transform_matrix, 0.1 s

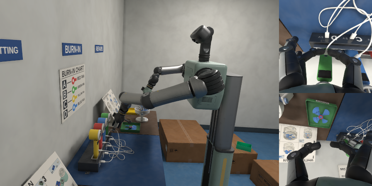R 433 -430 256, 45 12 -89, -26 97 0, 22, tips 0 -21 129, 23 102 129, 0 19 131, -23 102 129. L 624 -154 108, 39 -5 -92, 6 100 -3, 6, tips 0 14 129, 23 -78 145, 0 -9 131, -23 -77 145. Base. Camera 403 1210 724, 3 -97 -23, -100 -4 5
right matrix: -0.856 -0.261 0.447 0.433 -0.233 0.965 0.118 -0.430 -0.462 -0.003 -0.887 0.256; gripper: 0.022; thumb: 0.000 -0.021 0.129; index: 0.023 0.102 0.129; middle: 0.000 0.019 0.131; ring: -0.023 0.102 0.129
left matrix: -0.918 0.059 0.391 0.624 0.042 0.998 -0.053 -0.154 -0.393 -0.033 -0.919 0.108; gripper: 0.006; thumb: 0.000 0.014 0.129; index: 0.023 -0.078 0.145; middle: 0.000 -0.009 0.131; ring: -0.023 -0.077 0.145
base: 0.000 0.000 0.000

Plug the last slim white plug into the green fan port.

right matrix: -0.855 -0.261 0.447 0.433 -0.233 0.965 0.118 -0.430 -0.463 -0.003 -0.887 0.256; index: 0.023 0.103 0.129
left matrix: -0.919 0.046 0.393 0.627 0.028 0.998 -0.051 -0.155 -0.394 -0.036 -0.918 0.107; gripper: 0.000; thumb: 0.000 0.005 0.123; index: 0.023 -0.077 0.146; middle: 0.000 0.003 0.124; ring: -0.023 -0.078 0.145
